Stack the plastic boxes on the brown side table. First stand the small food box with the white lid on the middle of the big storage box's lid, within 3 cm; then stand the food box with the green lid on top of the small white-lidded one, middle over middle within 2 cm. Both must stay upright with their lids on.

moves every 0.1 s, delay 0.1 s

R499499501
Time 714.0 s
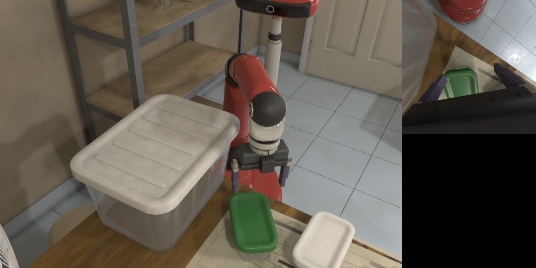C537 R531670422500600500598500517110e525631507

R505493497498503500500
R515484491494507501500
R523481487491511502500
R526482486490513502500
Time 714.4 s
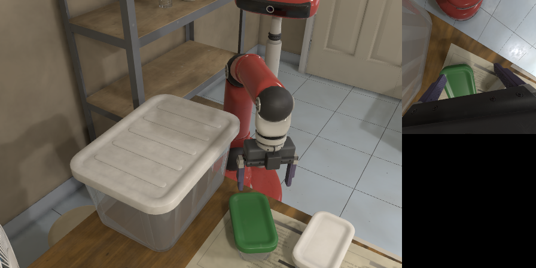C537 R536666420499600495599502510110e526631506

R526486486489513502500
R526489486489513502500
R525492487489514502500
R525494486489514502500
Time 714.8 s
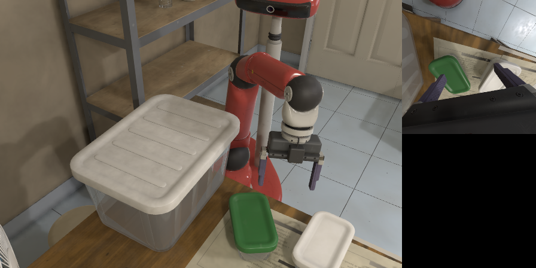C537 R547660413492598480599506490110e528632504

R525496487489513502500
R525498487489513502500
R525500487489514502500
R525502486489514502500
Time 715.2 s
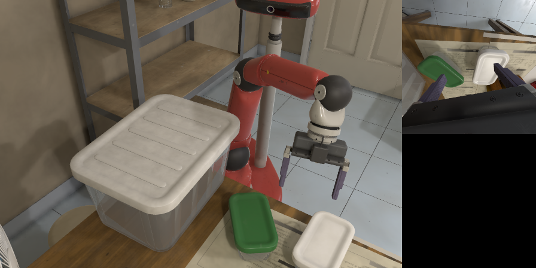C537 R558659407483593467595506468110e532632502

R526505485489513502500
R526507484489513502500
R522509482490512502500
R515511481491510502500
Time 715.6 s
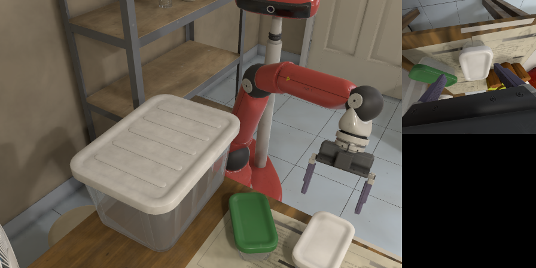C537 R570662400473586458586502449110e538634496

R507508486494506501500
hold
R498499500
hold
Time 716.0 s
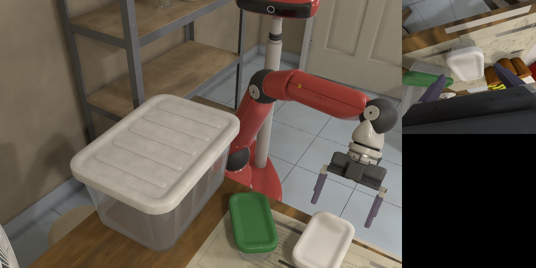C537 R573665396468583454582500443110e542636491

hold
hold
hold
R498498501
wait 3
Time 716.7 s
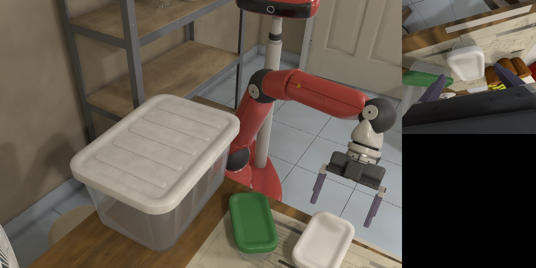C537 R572665396468583454582500443110e542636492

R492501494494500504500
R485504487487500508500
R484506485485500510500
R486507485485499511500
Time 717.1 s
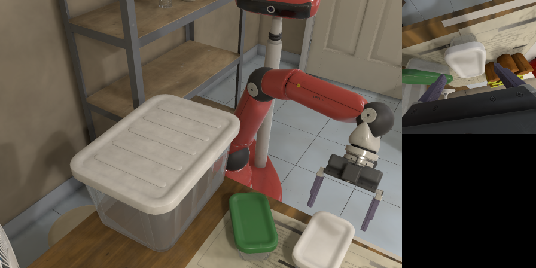C537 R569666393463576447582500443110e541635494

R487511485486499509500
R488515486489500507500
R490518487494500504500
R492519490
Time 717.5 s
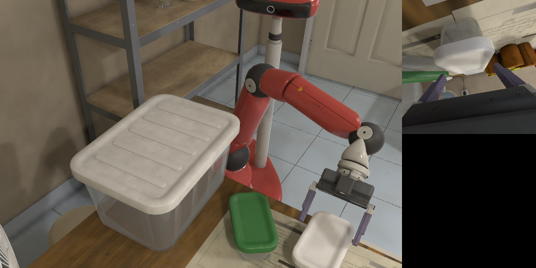C537 R564671386454559433582500443110e540635496

R493515494
R496510496
R498505499
R499501500
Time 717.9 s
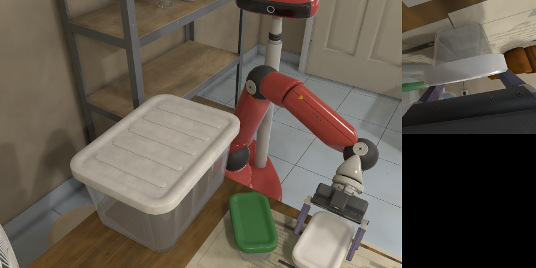C537 R561677383454557432583500443110e540635495

hold
R499499501500500500460
R499499501500500500460
R499499501500500500460
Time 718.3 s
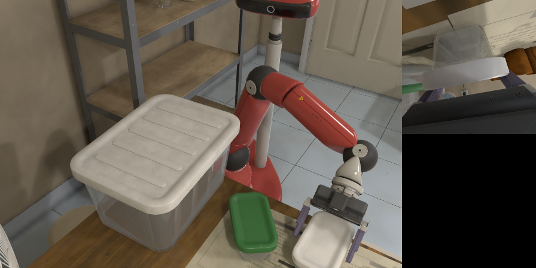C537 R561678382454557433583500444108e540635494

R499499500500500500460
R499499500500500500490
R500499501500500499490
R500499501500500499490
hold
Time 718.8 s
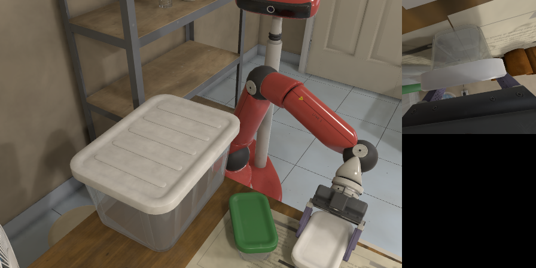C537 R561678382454558433583500444097e540635494

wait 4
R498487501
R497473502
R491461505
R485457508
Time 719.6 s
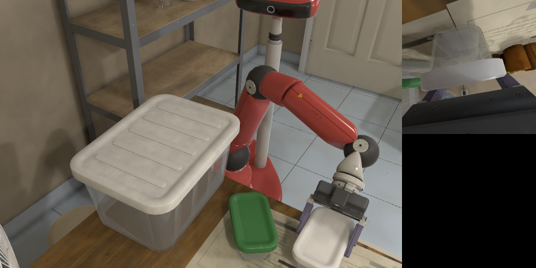C537 R561673383454558433583500444098e540635495

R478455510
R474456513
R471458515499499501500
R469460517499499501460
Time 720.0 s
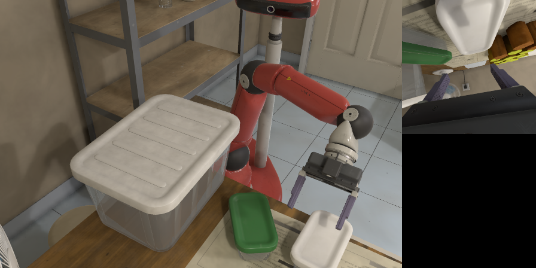C537 R553654387454558433583500444088e535633500

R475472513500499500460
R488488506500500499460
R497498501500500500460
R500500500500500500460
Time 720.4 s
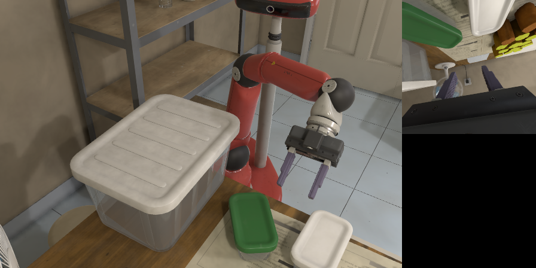C537 R544642392455557431584500445051e531632507

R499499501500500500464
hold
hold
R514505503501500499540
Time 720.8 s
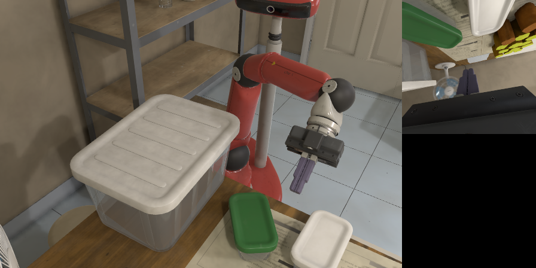C537 R544643392455557432584500445000e531632507

R529512506502500498540
R537522508504501497540
R537528509505501497540
R535533508505501497540
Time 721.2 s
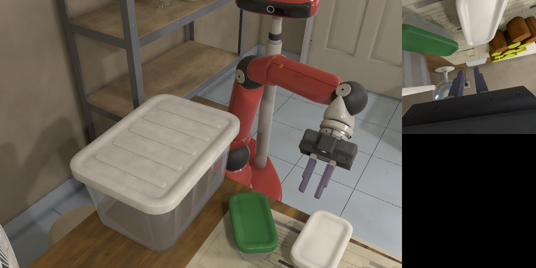C537 R554648394456561434583500445030e534632504

R530534506505501497540
R520530500504501497540
R510524495503500498536
R503514496
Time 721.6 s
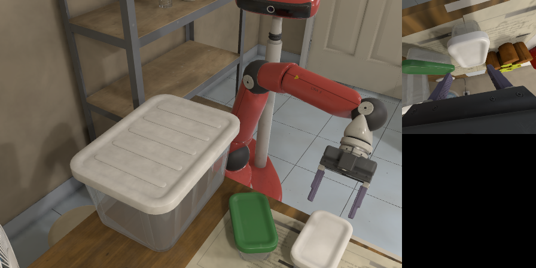C537 R567662395458567439582500443088e539634500

hold
R499499501500500499500
hold
R498500499
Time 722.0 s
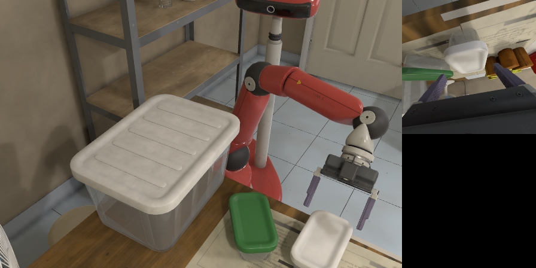C537 R568666394459568440583500444109e539634498

R493505491
R488512482
R486519479
R487523482500499500500
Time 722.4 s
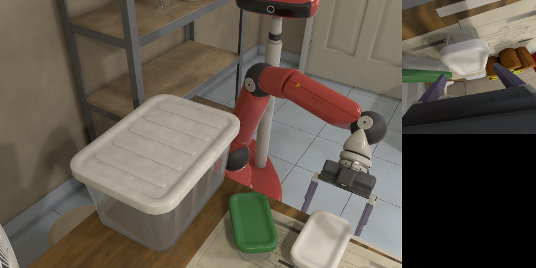C537 R566669390459568440582500443109e539635496

R490523487
R492520491
R495515495
R496510497
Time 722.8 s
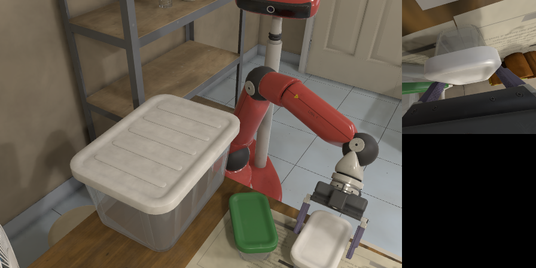C537 R562678384459568440583500444109e540635493

R498505499
hold
hold
R499499500500500500460
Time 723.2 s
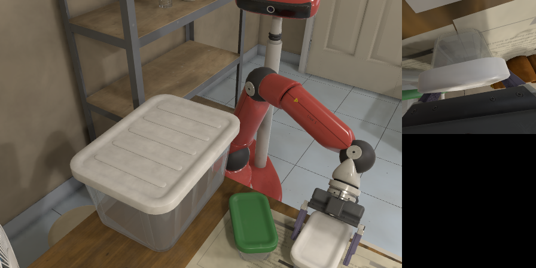C537 R561681383459568440583500444109e540636493

R499499500500500500460
R499499501500500500460
R499499501500500500490
R499499501500500500490
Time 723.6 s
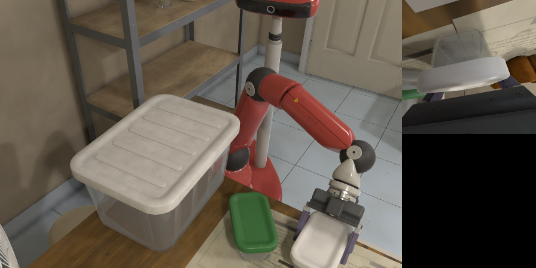C537 R561681383459568440583500444097e540636493

R499499501500500500490
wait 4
R499487500
R497474501
R492462505
R486456508
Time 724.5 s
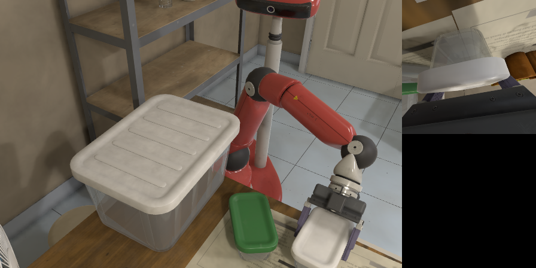C537 R560676383459568440583501444097e539635493

R479453511
R475455513499499500500
R471458514
R468460516
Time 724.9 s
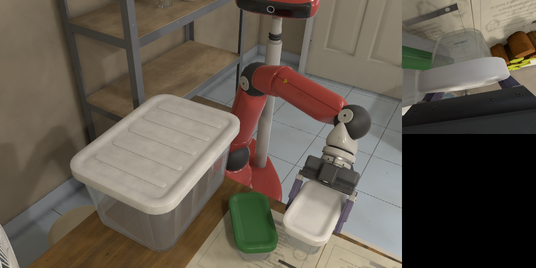C537 R553658387459568439583500445097e535634498

R466463517500500500500
R464465519500499500500
R462467520
R461470520
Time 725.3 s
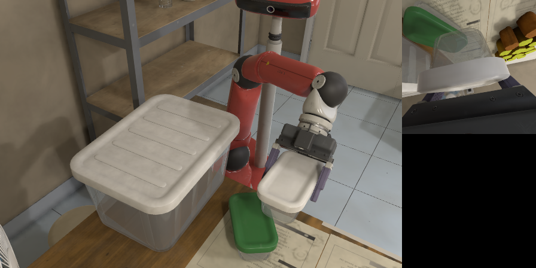C537 R539642394460568439584500446097e530632506

R459473521500499500500
R458475522
R456478523
R455482523500500500500
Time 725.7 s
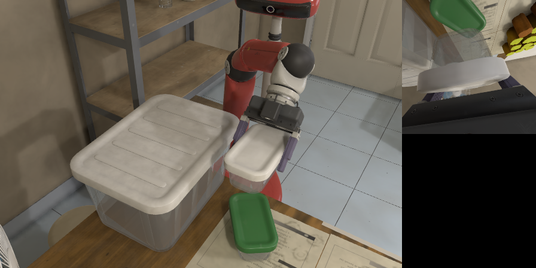C537 R522630403461568438585500447097e526631514

R455486524500499500500
R454489524
R453493524
R453497525500500500500
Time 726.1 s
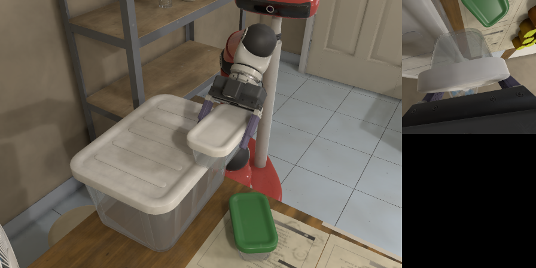C537 R503624413462568437585500448097e522631523

R454501525500499500500
R454504524
R458507522
R463508519
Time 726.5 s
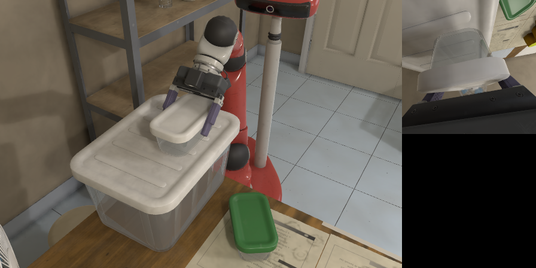C537 R483624424463568437586500449097e519631532

R471508516
R478507512
R488503506
hold
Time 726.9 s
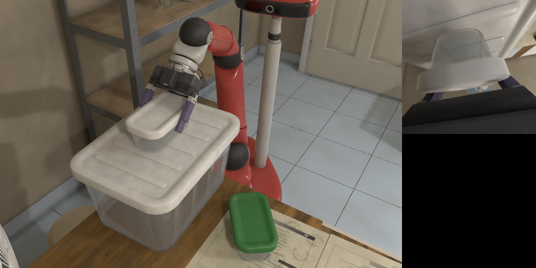C537 R470628431463568437586500449097e517632538

R500500500
hold
hold
hold
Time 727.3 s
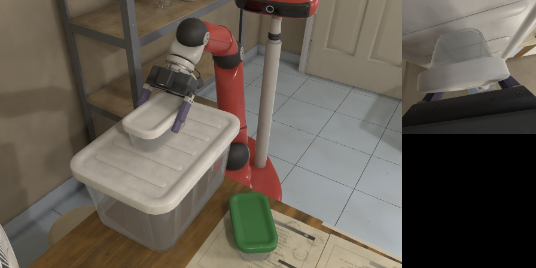C537 R469628431463568437586500449097e517633538

R501503500
R501507500
R501509501
R501508500
R500506500
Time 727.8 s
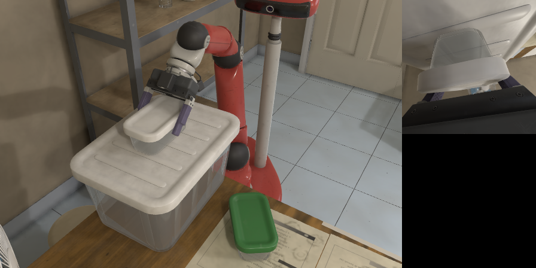C537 R469631431463568437586500449097e517633539

R500505500
hold
hold
hold
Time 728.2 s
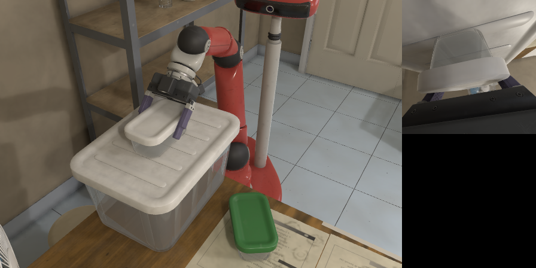C537 R469633431463568437586500449097e517633541

hold
hold
hold
R500500499
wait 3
R500501500500500500513
hold
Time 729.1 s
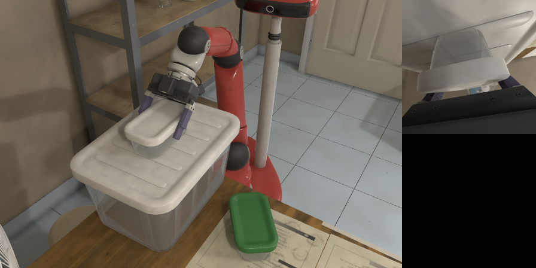C537 R469633431463568437586500449099e517633540

hold
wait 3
R499497500
R499490500e498491501
R500483500e498483502
